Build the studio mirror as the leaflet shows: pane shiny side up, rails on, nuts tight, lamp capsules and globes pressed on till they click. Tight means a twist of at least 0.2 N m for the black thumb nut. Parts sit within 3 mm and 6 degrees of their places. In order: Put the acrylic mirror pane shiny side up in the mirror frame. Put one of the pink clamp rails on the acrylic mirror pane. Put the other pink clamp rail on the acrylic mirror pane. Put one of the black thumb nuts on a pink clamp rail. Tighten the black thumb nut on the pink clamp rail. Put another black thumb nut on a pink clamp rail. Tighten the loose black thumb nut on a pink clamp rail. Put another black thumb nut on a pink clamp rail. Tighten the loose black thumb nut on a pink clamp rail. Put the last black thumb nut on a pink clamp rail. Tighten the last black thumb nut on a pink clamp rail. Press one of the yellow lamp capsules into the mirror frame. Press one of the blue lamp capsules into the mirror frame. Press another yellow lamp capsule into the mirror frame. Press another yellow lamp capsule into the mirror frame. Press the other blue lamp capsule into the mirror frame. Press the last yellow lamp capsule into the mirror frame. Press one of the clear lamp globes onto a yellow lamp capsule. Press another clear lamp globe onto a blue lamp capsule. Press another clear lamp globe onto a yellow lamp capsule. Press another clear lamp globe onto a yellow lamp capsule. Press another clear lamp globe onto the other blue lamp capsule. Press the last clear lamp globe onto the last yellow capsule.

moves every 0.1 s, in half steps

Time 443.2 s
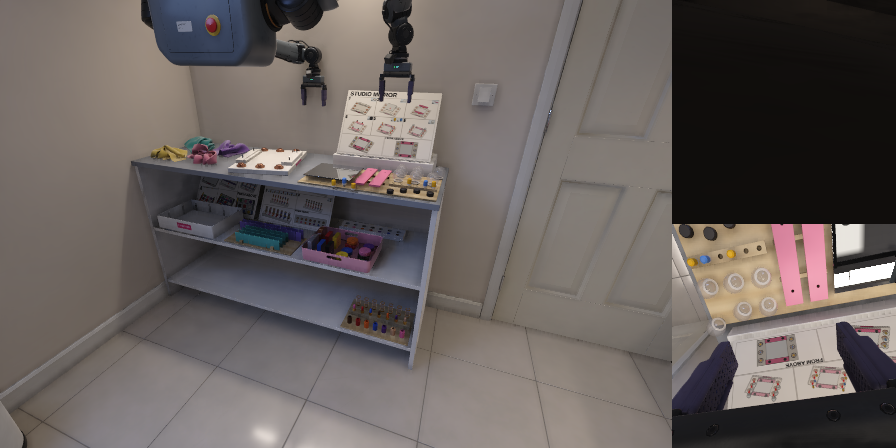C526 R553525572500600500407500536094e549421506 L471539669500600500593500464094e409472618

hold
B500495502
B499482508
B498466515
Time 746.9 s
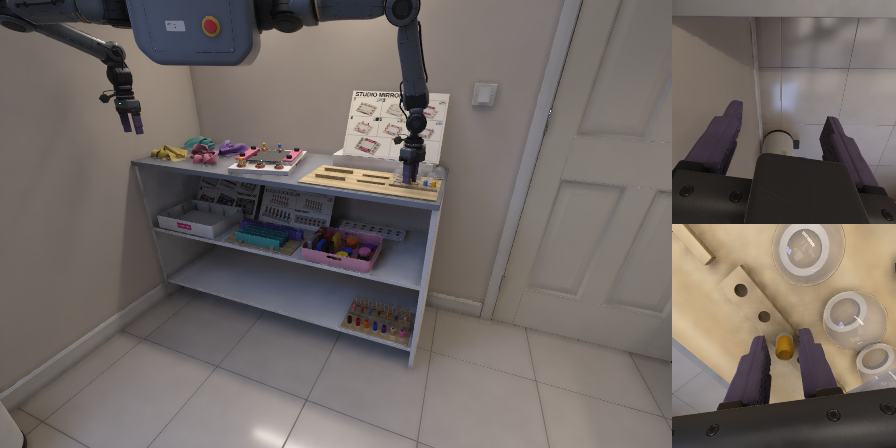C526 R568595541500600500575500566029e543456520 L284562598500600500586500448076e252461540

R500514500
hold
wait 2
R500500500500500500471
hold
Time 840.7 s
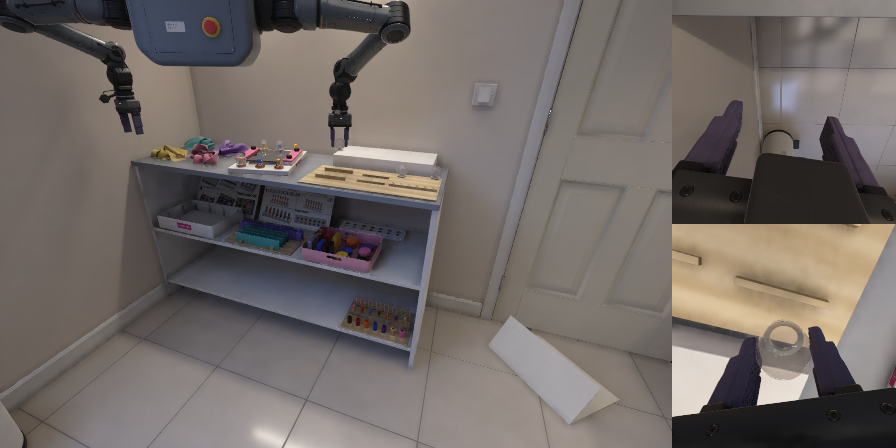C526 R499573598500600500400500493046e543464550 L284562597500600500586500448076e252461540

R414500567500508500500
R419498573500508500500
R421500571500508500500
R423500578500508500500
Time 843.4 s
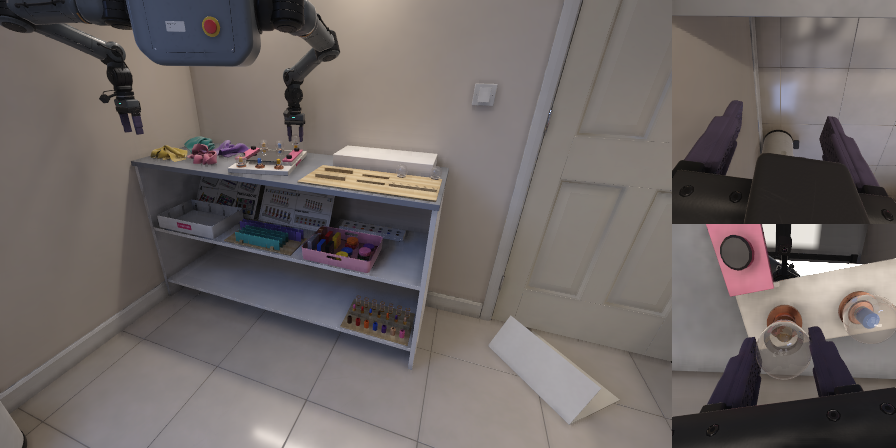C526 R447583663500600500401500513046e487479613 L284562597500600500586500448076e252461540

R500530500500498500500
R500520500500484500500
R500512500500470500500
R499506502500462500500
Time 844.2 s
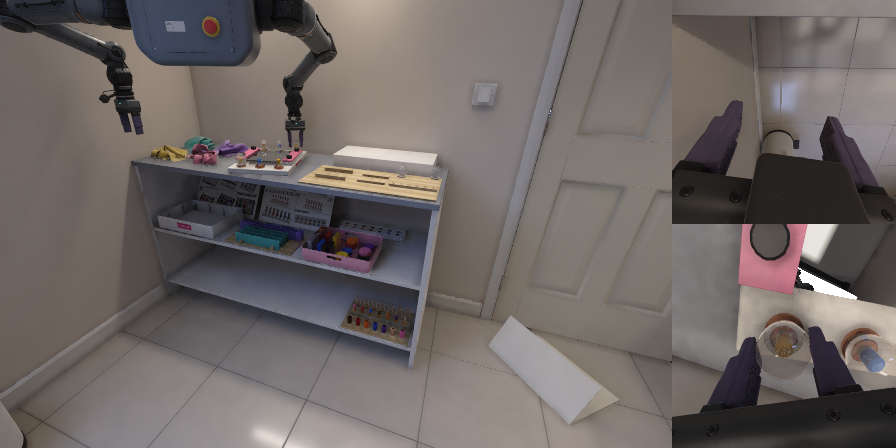C526 R447589663500600500404500473046e484480614 L284562597500600500586500448076e252461540

R500500500
hold
hold
R500506500e496496502
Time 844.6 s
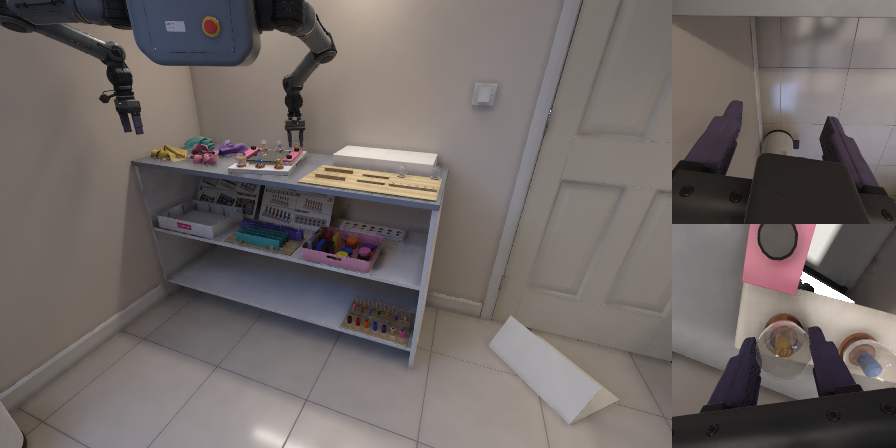C526 R447589663500600500405500470046e484480614 L284562597500600500586500448076e252461540

R500512500
R500512500
R500516500
R501518498
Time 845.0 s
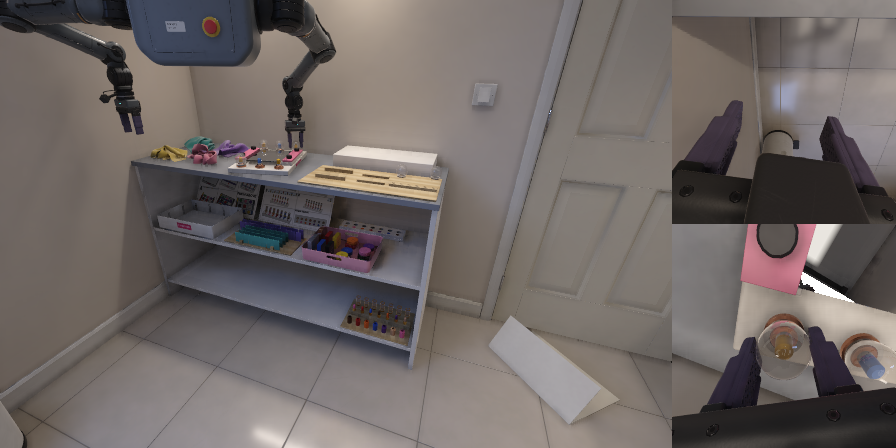C526 R447590664500600499405500470046e483479614 L285562598500600500586500448076e252461540

R500522497
hold
hold
hold
R501510498
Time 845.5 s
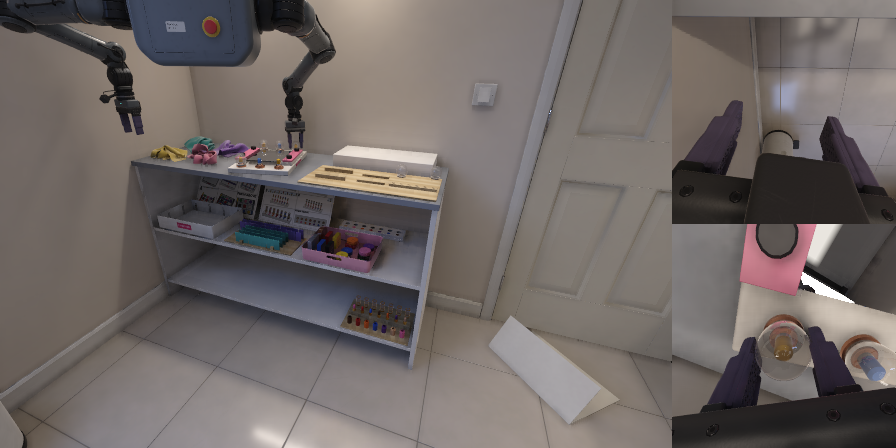C526 R447590664500600499405500470046e482480614 L285562598500600500586500448076e252461540

R501504498
R501500498
R501496498
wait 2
R501494498500500500510
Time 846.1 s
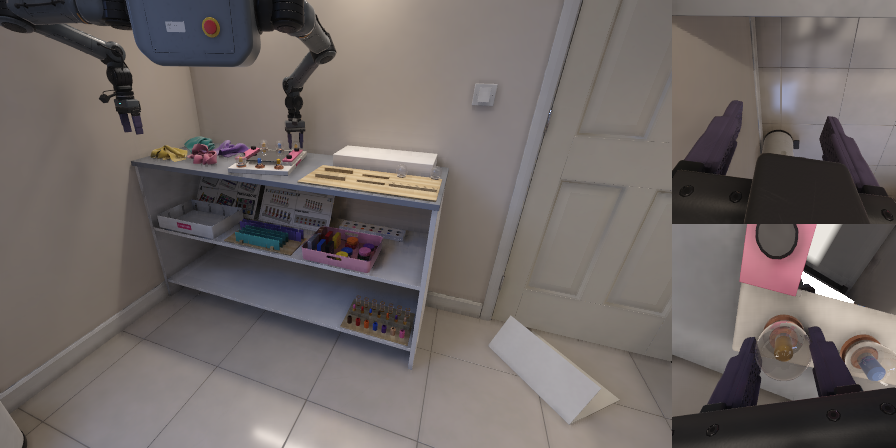C526 R447590664500600500405500470046e483480614 L284562597500600500586500448076e252461540

R501494498500500500509
hold
hold
hold
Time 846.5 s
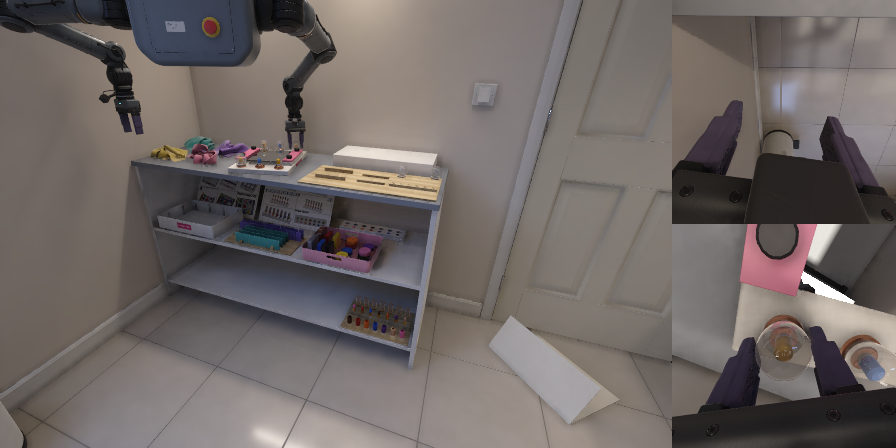C526 R447590663500600500405500470055e483480614 L284562597500600500586500448076e252461540

hold
hold
hold
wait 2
R500480500
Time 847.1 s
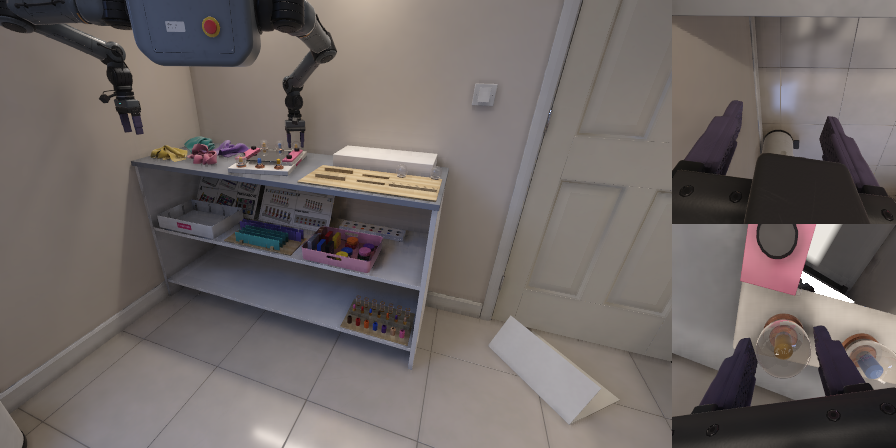C526 R447589663500600500405500470055e484479614 L284562597500600500586500448076e252461540

R501456498
R507436493
R514430483500502500500
R531446463500504500500e559462483
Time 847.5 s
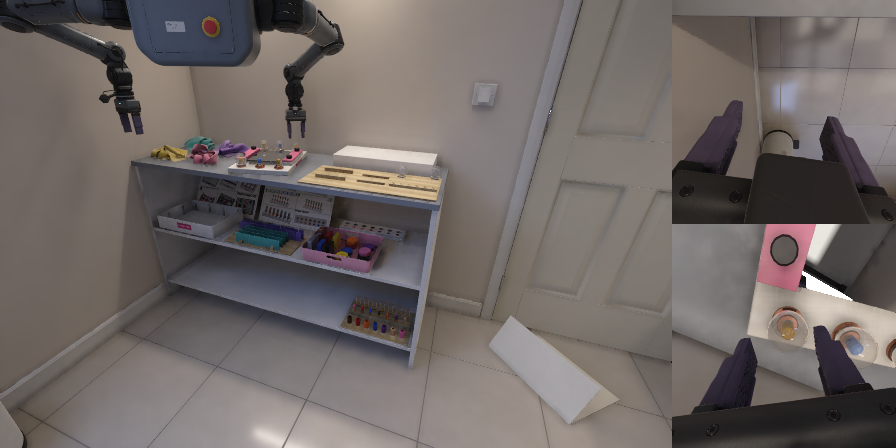C526 R448577662500600500404500471055e491472613 L284562597500600500586500448076e252461540

R547470443498506499500
R560488425498508499500
R566498417500510500500
R571500416500510500500
